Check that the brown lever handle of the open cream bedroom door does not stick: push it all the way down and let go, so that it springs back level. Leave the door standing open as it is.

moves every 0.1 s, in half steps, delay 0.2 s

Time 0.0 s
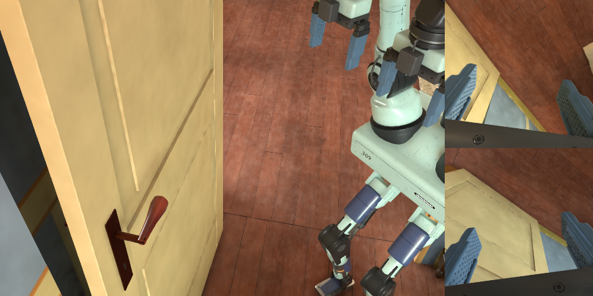C543 R556611440500600500554500416094e597586493 L582614400500600500554500416094e648585419

hold
R488506489497502504500
R468516475496504511500
R442530453491506523500
R421542437488508530500
R407548425484510536500
R402548422482512537500
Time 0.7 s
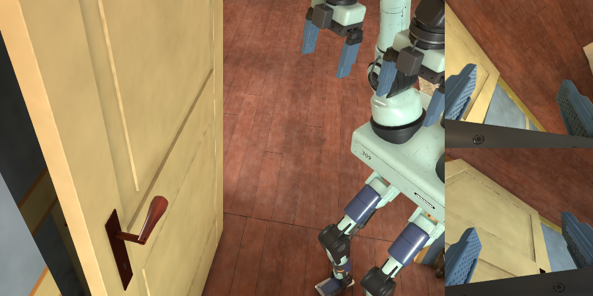C543 R548616433490599496551502414094e597587490 L582614400500600500554500416094e648585419

R400548422482512537500
R402548422482512537500
R402548422484512539500
R402546420484512539500
R400546420484510539500e502526433
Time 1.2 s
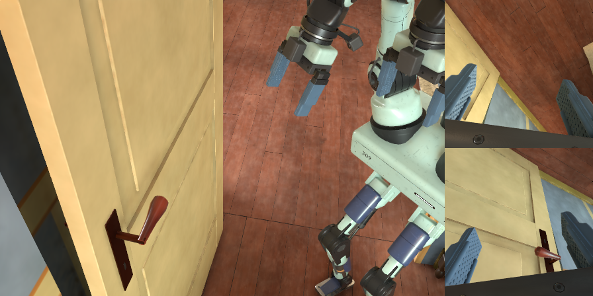C543 R527626417463592486542504410094e597589480 L582614400500600500554500416094e648585419

R400546422482510539500
R402544422482510539500
R403544425482512539500
R404542423484512539500
R404544423484512538500
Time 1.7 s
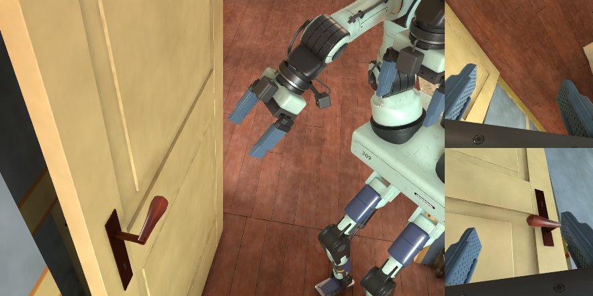C543 R508635401440578481535503406094e596594468 L582614400500600500554500416094e648585419

R411538428484510536500
R425534439486508530500
R447522458489504522500
hold
hold
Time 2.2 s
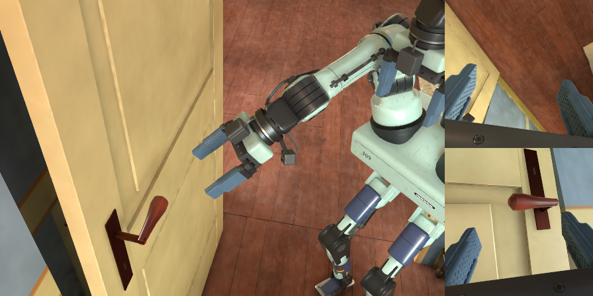C543 R489645386421557479526500403094e591611448 L582614400500600500554500416094e648585419

hold
R500500498
hold
hold
R496500499500502502460
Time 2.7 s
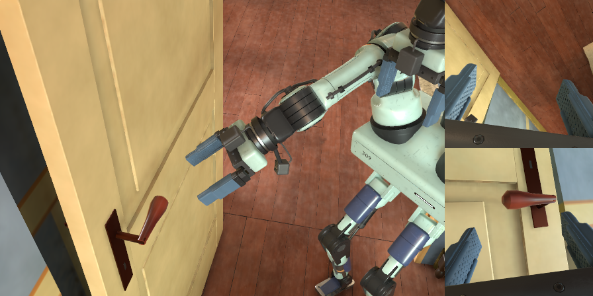C543 R487645385419555478526500403094e591612447 L582614400500600500554500416094e648585419

R478498497497504514460
R456496495495506525460
R432498492493508535460
R417502489492508539460
R409508487491508541485
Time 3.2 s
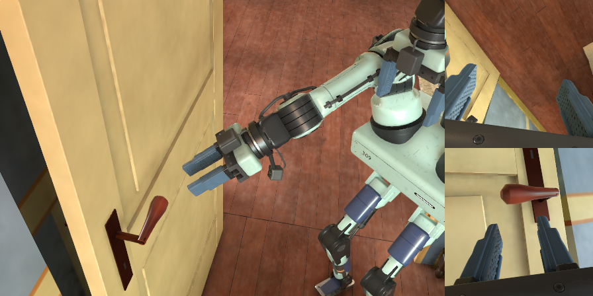C543 R481644384413544480523500403015e590617443 L582614400500600500554500416094e648585419

R413516488491508541500
R427524489492508539500
R445530490493506535500
R467532493494504529500
R485534495495502522500
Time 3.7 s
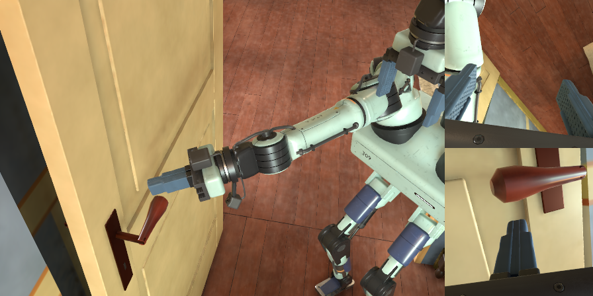C543 R465647382403519484517500401000e583635436 L582614400500600500554500416094e648585419

R496540499498502512500
R500546502
R500554500
R499562496
R499562487
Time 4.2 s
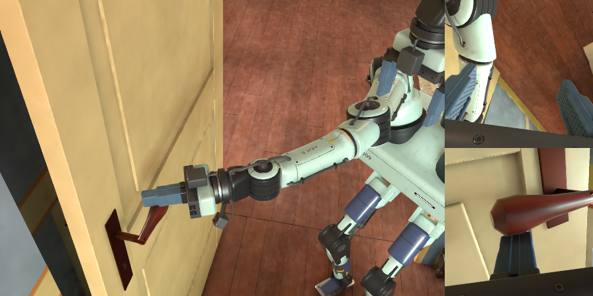C543 R462655381401506485515500401000e581650433 L582614400500600500554500416094e648585419

R498562479
R499556475
R499550473
R501540474
R503536474
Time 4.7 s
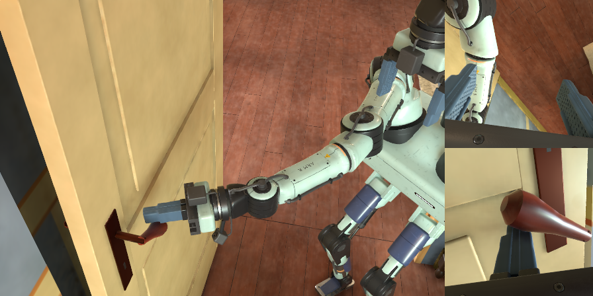C543 R461665379401506486514499401000e578659433 L582614401500600500554500416094e648585419

R504536472
hold
hold
hold
hold
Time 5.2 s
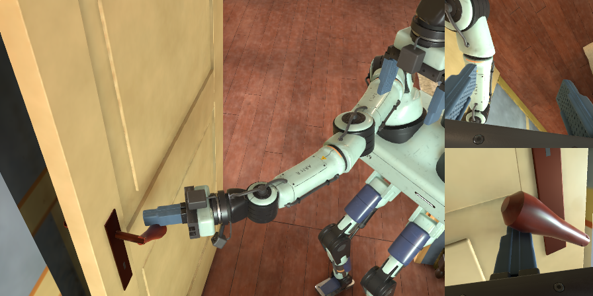C543 R461666379401505487513500401000e575661435 L583614401500600500554500416094e648585419

hold
R504536472e491504506
Re491500506
hold
R504526480
R505506495e528472485
R505478507
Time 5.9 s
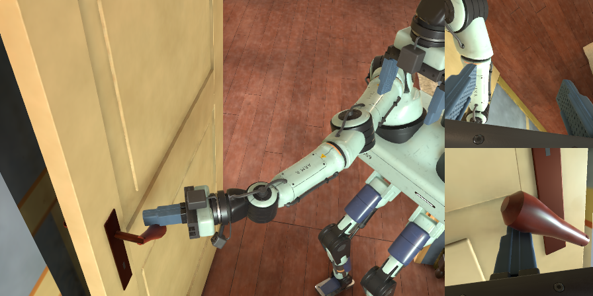C543 R461666379401504487513500401000e575659435 L583614401500600500554500416094e648585419

R503444515
R501420516501498494500
R499416504503500486500
R508426502503500476500
R525442505505502468500
